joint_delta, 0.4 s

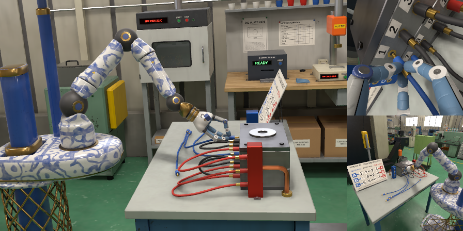R joints -34 42 -35 118 -6 -25 -150, 662 7 954, 80 -11 -60, -59 7 -80, 7, tips 0 -13 142, 9 1 144, -12 2 145. Torso joints 566. Base. Camera 535 -1761 1525, -4 97 -26, 100 3 -6

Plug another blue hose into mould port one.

R519508513473486514510499t500510495i477491485m525490483 B500500500
